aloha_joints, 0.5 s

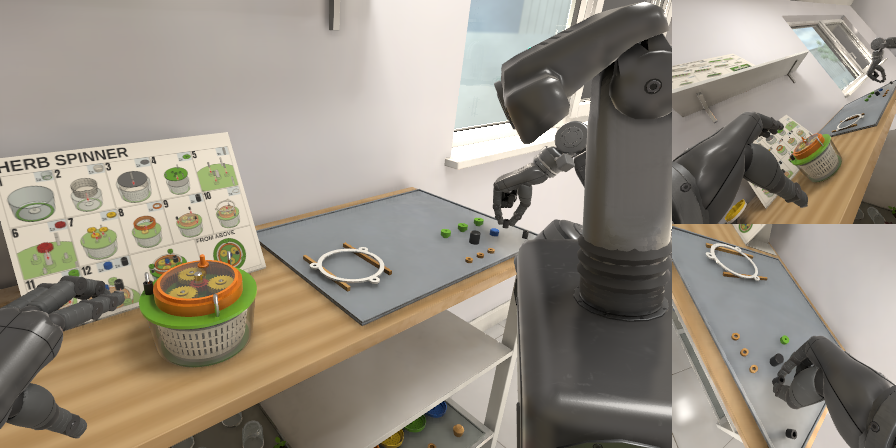R joints 131 137 -71 104 96 -102 -28, 119 -622 79, 0 0 -100, 100 -7 0, 1, tips 15 34 124, 16 56 126, 7 44 66, -10 41 58, -21 40 53. L joints 122 65 -109 98 5 48 91, 501 156 181, 15 -75 -64, -12 63 -76, 96, tips 15 12 123, 21 -106 124, 4 -106 125, -13 -107 122, -28 -104 102. Torso joints 170. Base. Camera 182 385 467, 30 -86 -40, -94 -34 2
[2.125, 1.140, -1.909, 1.715, 0.096, 0.835, 1.590, 1.00, 0.015, 0.012, 0.123, 0.021, -0.106, 0.124, 0.004, -0.106, 0.125, -0.013, -0.107, 0.122, -0.028, -0.104, 0.102, 2.281, 2.389, -1.233, 1.820, 1.681, -1.773, -0.490, 0.02, 0.015, 0.034, 0.124, 0.016, 0.056, 0.126, 0.007, 0.044, 0.066, -0.010, 0.041, 0.058, -0.021, 0.040, 0.053, 0.170, 0.000, 0.000, 0.000]

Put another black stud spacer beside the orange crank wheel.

[2.120, 1.139, -1.909, 1.714, 0.098, 0.835, 1.586, 1.00, 0.015, 0.012, 0.123, 0.021, -0.106, 0.124, 0.004, -0.106, 0.125, -0.013, -0.107, 0.122, -0.028, -0.104, 0.102, 2.311, 2.297, -1.293, 2.138, 1.810, -1.736, -0.223, 0.00, 0.016, 0.047, 0.120, 0.018, 0.043, 0.121, 0.007, 0.045, 0.063, -0.011, 0.043, 0.056, -0.021, 0.041, 0.051, 0.172, 0.000, 0.000, 0.000]
